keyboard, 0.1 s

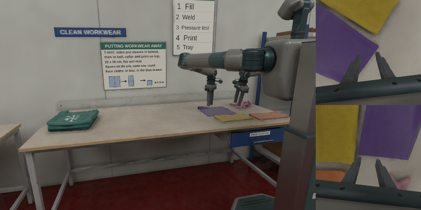R 656 386 1564, -6 97 25, -20 -26 94, 44. L 424 389 1548, 0 100 0, -62 0 -78, 44. Base. Camera 1285, 0 24 97, 100 2 0

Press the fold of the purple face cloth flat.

R> r2 w3 k1 l1 L> a1 r1 w2 q1
